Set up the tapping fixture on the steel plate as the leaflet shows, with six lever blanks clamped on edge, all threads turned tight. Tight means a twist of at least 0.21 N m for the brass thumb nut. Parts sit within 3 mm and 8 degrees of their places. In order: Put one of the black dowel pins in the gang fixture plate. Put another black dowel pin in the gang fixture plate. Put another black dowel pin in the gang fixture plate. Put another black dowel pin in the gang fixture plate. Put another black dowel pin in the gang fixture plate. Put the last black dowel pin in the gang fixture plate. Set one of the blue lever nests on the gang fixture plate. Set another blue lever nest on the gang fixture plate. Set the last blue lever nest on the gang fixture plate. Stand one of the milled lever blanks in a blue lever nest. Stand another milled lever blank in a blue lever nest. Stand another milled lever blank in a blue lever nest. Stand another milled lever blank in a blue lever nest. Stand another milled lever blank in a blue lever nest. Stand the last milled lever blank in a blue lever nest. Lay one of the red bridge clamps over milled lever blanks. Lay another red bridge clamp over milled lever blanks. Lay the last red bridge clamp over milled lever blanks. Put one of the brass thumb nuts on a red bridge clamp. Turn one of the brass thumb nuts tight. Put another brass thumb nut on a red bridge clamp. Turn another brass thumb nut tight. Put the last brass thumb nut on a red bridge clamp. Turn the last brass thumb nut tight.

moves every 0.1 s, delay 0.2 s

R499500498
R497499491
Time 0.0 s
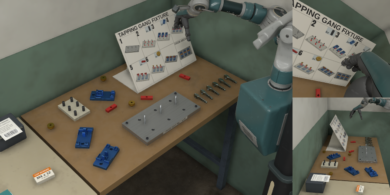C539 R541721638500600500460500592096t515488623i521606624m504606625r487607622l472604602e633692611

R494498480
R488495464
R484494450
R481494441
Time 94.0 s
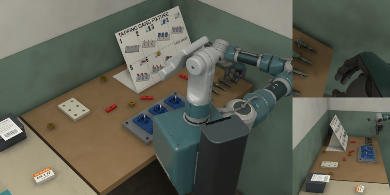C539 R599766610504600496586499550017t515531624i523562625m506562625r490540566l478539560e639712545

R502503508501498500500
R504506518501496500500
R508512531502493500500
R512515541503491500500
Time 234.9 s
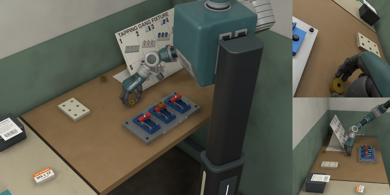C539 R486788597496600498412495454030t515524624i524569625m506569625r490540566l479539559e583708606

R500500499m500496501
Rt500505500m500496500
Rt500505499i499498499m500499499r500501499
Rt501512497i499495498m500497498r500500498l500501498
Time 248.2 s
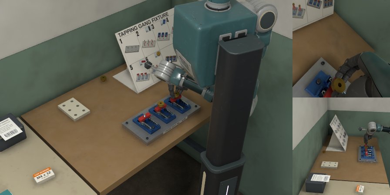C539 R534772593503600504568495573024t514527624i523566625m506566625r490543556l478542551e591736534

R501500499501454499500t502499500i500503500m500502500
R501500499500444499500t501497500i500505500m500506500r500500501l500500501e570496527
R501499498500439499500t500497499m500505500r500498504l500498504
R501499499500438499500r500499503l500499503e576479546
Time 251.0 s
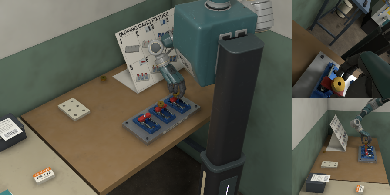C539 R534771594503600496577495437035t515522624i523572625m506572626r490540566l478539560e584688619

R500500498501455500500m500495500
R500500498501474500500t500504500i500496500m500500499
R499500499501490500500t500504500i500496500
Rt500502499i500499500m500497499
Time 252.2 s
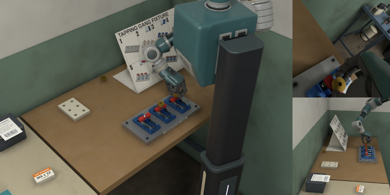C539 R534772594504600498588495453022t515530623i524567625m506567625r490540561l479540555e575686619

R500499501499560501500t502517495i499491498r500501497l500501498
R500499500499560501500m499488496l500501498
R501499500500561501500t502516495e560502492
R501499500500561501500r499501499l500501499
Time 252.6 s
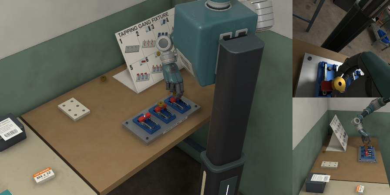C539 R535772594501600495524495403022t515530623i524568625m506568625r490540558l479540553e594690619

R501499500500560501500
R501499500500559501500e554494484
R500498499500553501500i498490497r500501499l500501499
R500498499500547501500e537501481
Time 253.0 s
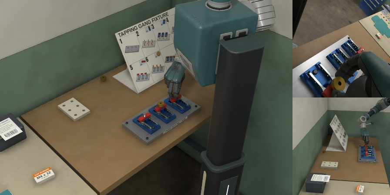C539 R535772594498600496443495418022t516530624i525568625m505567625r490541557l478541552e618690614

R499498498500542502500e536518468
R499498498500541502500e533529458
R499498497500540501500t500515496i498491498m501492497r500501500
R499498497500541500500t500510497i498494498m501494497
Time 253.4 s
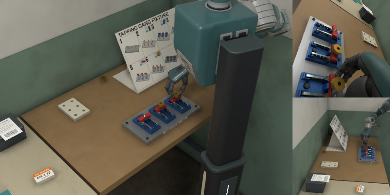C539 R535772593496600498405495469021t517530624i525567625m505565625r490542556l478542551e634692606

R498498498501545500500t501511497m501493497
R498498498501549501500t502514496i498493498m500492497
R498498498501554501500t502517494i498492498m500491496
R498499499501558501500t502518494
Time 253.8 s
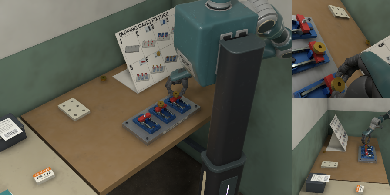C539 R535772593496600501404496529022t515529624i524567624m507566625r490543556l478542551e641706587

R497499499501560501500t502520494i499490498m499489496
R497499500501561500500e446541432
R497499500500561500500
R497499501500560500500e428524450
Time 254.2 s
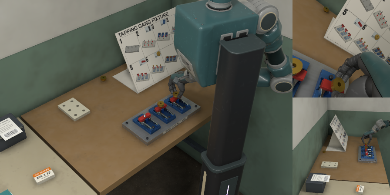C539 R535772593497600504455495589022t515529624i524566625m506565625r490543556l478542551e633725558

R498500501500560500500t502519495i498493498m500493497
R497500501500560499500t502515496i499495499m500494498e422508473
R497500501500555499500t501506499i500499500m500498500e435504498
R497500502500546499500t500501500i500501500m500501500e451501512
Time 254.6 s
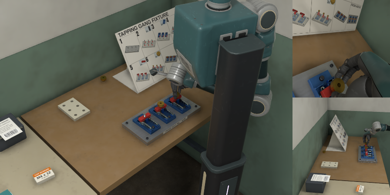C539 R535772592500600505537495593022t515527624i524565625m506563625r490543556l478542551e606735536

R498500502500514500500t500499500i500501500m500501500
R498500500500479500500t501500500i500503500m500502500
R500499498500454499500t502499499i500503500m500503500
R500499498500443499500t501498499i500505500m500505500r500500501l500500501e568495527
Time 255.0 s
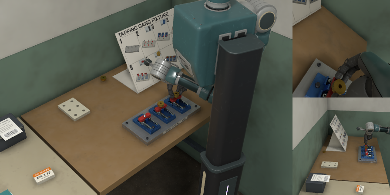C539 R534772593503600504572495570026t514524625i524566625m506565625r490543556l478542551e587736536

R499499498500439499500t499498499m500505500r500499502l500498503
R499499498500438499500r500498506l501497504e573479546
R498499497500438499500m501502500r500499504l501499503
R498500497500437499500i500501500l500500502e562461561
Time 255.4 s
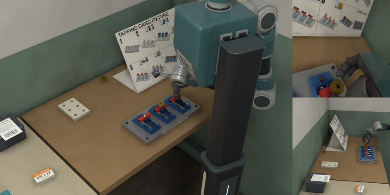C539 R535772593500600506504494600034t516521624i524571625m506570625r490542558l478541553e612735545

R498499497500437500500r500500502l500500502
R500499498499439500500
R500500498499442499500r500500502l500500502
R500500499500446499500r500500502
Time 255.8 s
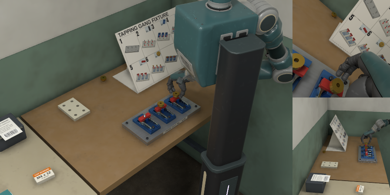C539 R535772593496600505427494568035t515521624i524572625m507572625r490541562l478540556e636721568

R499499499500451500500r500500502l500500502
R499499500499457501500r500500502
R500500500499461500500l501500501
R500500501500462500500r500499501l501500501
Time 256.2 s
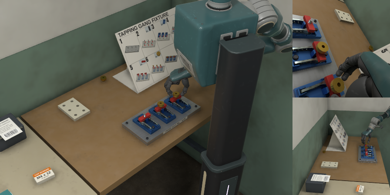C539 R535772593495600501400495503035t515521624i524572625m507572625r490541564l478540558e641702592

R500500501500463499500r500499501
R499500501500463499500l500499501
R499500500500461499500
R498499499500454500500
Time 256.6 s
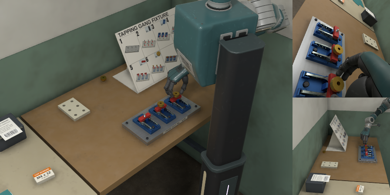C539 R535772594496600498412495453035t515521624i524572625m507572625r490540566l479540559e632689609

R498499499500446499500
R497499499500441499500e445502516
R497500499501439499500
R498501498501439499500e439497511
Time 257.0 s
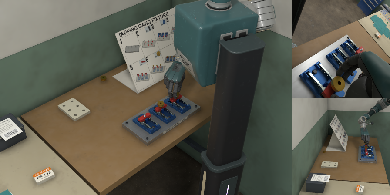C539 R535772594498600495461495408035t515521624i524572625m507572625r490540566l478539560e618689615

R499501498501439499500
R499500499501440499500e442494503
R499500498502440499500
R499500498502439499500e451490498
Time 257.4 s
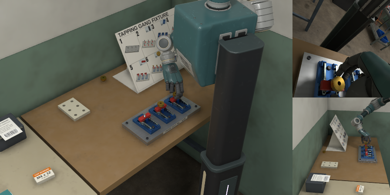C539 R534772594501600495543495410035t515521624i524572625m507572625r490540566l478539560e594689619

R500500498502440499500t500501500i500498500m500497500
R500500499502445499500t500504500i500496500m500495500
R500500498501454499500e473490497
R499500498501472499500i500496500m499500500
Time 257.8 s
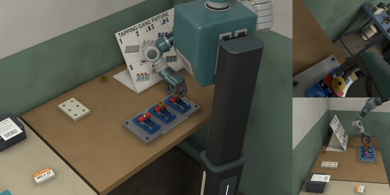C539 R534772593504600498596495471034t515522624i524571625m507570625r490540566l478539560e575686619

R499500499501489500500t500503501i500501500m500501500
hold
R500500499500500500500t500503500
Ri499498500m500498500
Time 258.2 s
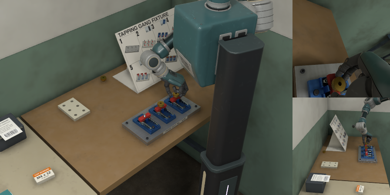C539 R534772593505600501600495505029t515526624i524570625m506569625r490540566l478539560e568683618

Rt500508497i499494499m500494498r500500498l501500499
R499500499500503500500t501516495i499491498m499491497r500500497l501500497
R499500499500518500500t502520494i499489497m499489496
R499499499500535500500r500500497l501500497
R500499500500549500500r500500497l501501497e528509503
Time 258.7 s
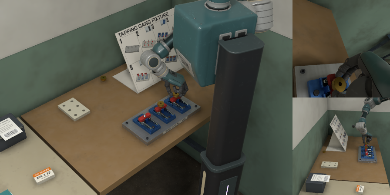C539 R534772593505600500600495504023t515529623i524568625m506568625r490540565l479539558e568683618

R500499500500556501500
R501499500500559501500r500500497l500500498e543508504
R501499500499560501500t501517494l500500498
R501499500499560501500r500501497l500500498e553506500
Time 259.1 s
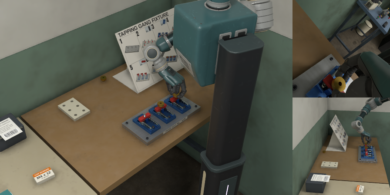C539 R534772594504600498584495445022t516530624i524568625m506567625r490540561l479540555e578687619

R501499500499560501500
R501498500500560500500
R501498500500560500500r499501499l500501499e559500488
R500498499500559501500
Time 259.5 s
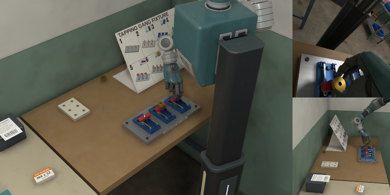C539 R535772594501600495515495401022t516530624i524568625m506567625r491541558l479540553e599689619

R500498499500558502500e553494484
R500498499500554502500t500517494r500501499l500501499
R500498498500548501500e541508475
R499497498499544501500e539525462
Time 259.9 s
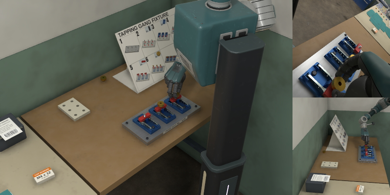C539 R535772594497600496437496423022t516530623i524568625m506567625r490541557l479541552e622689613

R499497498500543501500e535532454
R499498498500542501500
R498498498500543501500
R498498498500545501500
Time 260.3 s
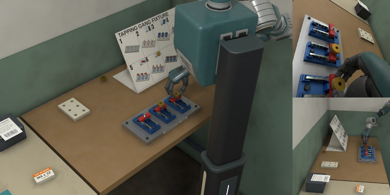C539 R536773593496600498403495477022t515530623i524567625m506567625r490542556l478542551e637697600

R498498499501549501500
R498498499501554500500
R498498500501559500500
R498498500501561500500
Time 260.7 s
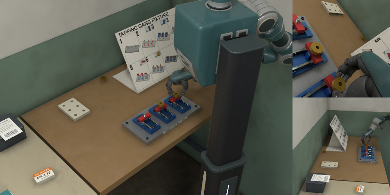C539 R535773593495600501408495538022t514530623i524567625m506567625r490542556l478542551e642711579

R498498501501561500500e443539430
R498498501501561500500
R498499502501560500500e427521451
R498499502501560500500
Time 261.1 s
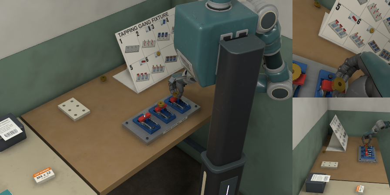C539 R535772592498600504467495594022t515530623i524567625m506566625r490542556l478542551e626730548

R499499502500559499500t501515496i499493498m500494498r500501499e426506482
R499499501500554499500t501506499i500498500m500499500r500501500e441504509
R499499502500543499500t500501500i500501500m500501500r500499500e458501517
R500499501500510500500t500499500i500502500m500502500r500499500
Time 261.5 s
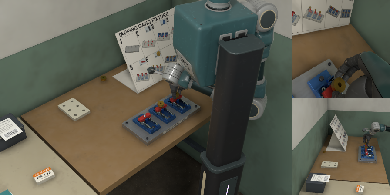C539 R534772592501600504548495588022t515528624i524566625m506565625r490542556l478542551e596736532

R500499500500476500500i500503500m500503500
R501500498501452499500t501500499i500504500m500503500e558500518
R501500498501442499500t500499499m500503500
R501500498500438499500i500501500e576487537
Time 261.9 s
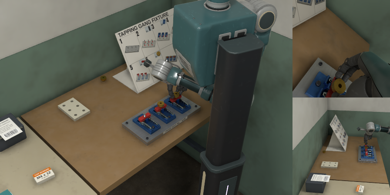C539 R534772593503600504565495575027t515525624i524568625m506568625r490542556l478542551e592736537

R500499498500438499500
R499499498500438500500e569469555
R499500497500437500500t500501500
R500500497500437500500t500500501r500500501l500500501
